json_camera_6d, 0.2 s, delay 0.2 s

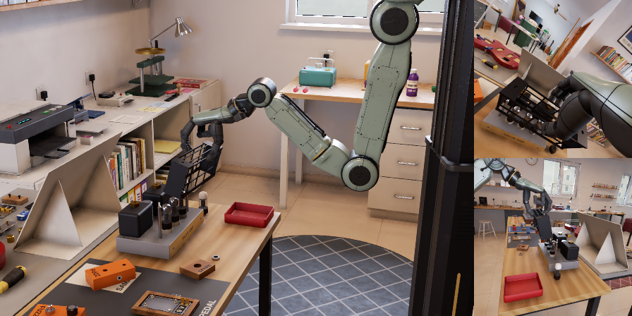R -111 -17 1757, -27 89 37, -89 -38 26, 51, tips 19 21 148, 30 90 150, 8 90 150, -13 52 68. Base. Camera 839, 0 -95 -32
{"arm": {"position": [-0.111, -0.017, 1.757], "rotation": [-0.375, 0.258, -0.890, -0.886, -0.381, 0.263], "gripper": 0.051, "thumb": [0.019, 0.021, 0.148], "index": [0.030, 0.090, 0.150], "middle": [0.008, 0.090, 0.150], "ring": [-0.013, 0.052, 0.068]}, "base": [0.000, 0.000, 0.000]}

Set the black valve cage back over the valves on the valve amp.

{"arm": {"position": [-0.173, -0.020, 1.766], "rotation": [-0.325, 0.284, -0.902, -0.935, -0.243, 0.260], "gripper": 0.036, "thumb": [0.021, 0.041, 0.145], "index": [0.030, 0.080, 0.148], "middle": [0.007, 0.080, 0.147], "ring": [-0.013, 0.052, 0.068]}, "base": [0.000, 0.000, 0.000]}
